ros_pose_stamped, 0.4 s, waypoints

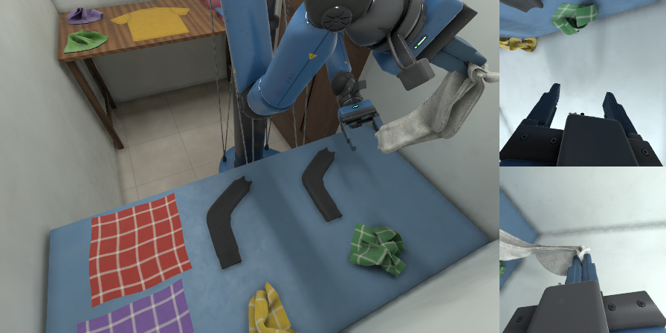R 528 -110 1266, 54 77 -35, 20 28 94, 5. L 429 3 946, 88 -45 -16, 47 81 35, 72. Base. Camera 612 -556 1444, -48 37 -79, 58 81 2
right_pose: {position: {x: 0.5278, y: -0.1099, z: 1.2660}, orientation: {x: 0.246, y: 0.783, z: 0.546, w: 0.171}}
right_gripper: {position: 0.0052}
left_pose: {position: {x: 0.4289, y: 0.0034, z: 0.9459}, orientation: {x: 0.308, y: 0.698, z: -0.035, w: 0.646}}
left_gripper: {position: 0.0723}
base: {forward: 0.0000, left: 0.0000, turn_left: 0.000}

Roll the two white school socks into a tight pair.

right_pose: {position: {x: 0.5278, y: -0.1099, z: 1.2661}, orientation: {x: 0.245, y: 0.782, z: 0.546, w: 0.172}}
right_gripper: {position: 0.0000}
left_pose: {position: {x: 0.4309, y: 0.0032, z: 0.9585}, orientation: {x: 0.490, y: 0.559, z: 0.167, w: 0.648}}
left_gripper: {position: 0.0773}
base: {forward: 0.0001, left: 0.0000, turn_left: 0.000}
